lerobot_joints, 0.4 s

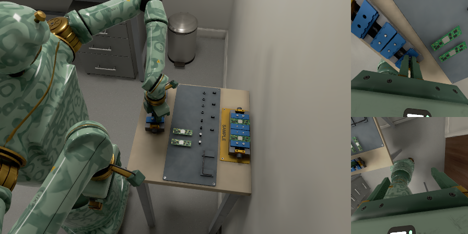R joints 136 54 -96 125 -99 120 -148, 348 -212 1155, 0 0 -100, 0 -100 0, 110. L joints 113 38 -123 124 107 -75 142, 388 161 900, 0 0 -100, 61 -79 0, 7. Torso joints 308. Base. Camera 525 -419 1804, -6 55 -83, 99 13 1
{"right_j1.pos": 135.8, "right_j2.pos": 53.6, "right_j3.pos": -95.5, "right_j4.pos": 125.2, "right_j5.pos": -98.6, "right_j6.pos": 120.2, "right_j7.pos": -148.3, "right_grip.pos": 100, "left_j1.pos": 112.9, "left_j2.pos": 37.9, "left_j3.pos": -122.9, "left_j4.pos": 123.8, "left_j5.pos": 107.5, "left_j6.pos": -75.2, "left_j7.pos": 142.2, "left_grip.pos": 6, "t1.pos": 307.5, "forward.pos": 0.0, "left.pos": 0.0, "turn_left.pos": 0.0}

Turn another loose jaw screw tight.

{"right_j1.pos": 135.8, "right_j2.pos": 53.6, "right_j3.pos": -95.5, "right_j4.pos": 125.2, "right_j5.pos": -98.6, "right_j6.pos": 120.2, "right_j7.pos": -148.3, "right_grip.pos": 100, "left_j1.pos": 108.6, "left_j2.pos": 39.8, "left_j3.pos": -117.9, "left_j4.pos": 123.5, "left_j5.pos": 107.8, "left_j6.pos": -80.2, "left_j7.pos": 94.1, "left_grip.pos": 0, "t1.pos": 307.5, "forward.pos": 0.0, "left.pos": 0.0, "turn_left.pos": 0.0}
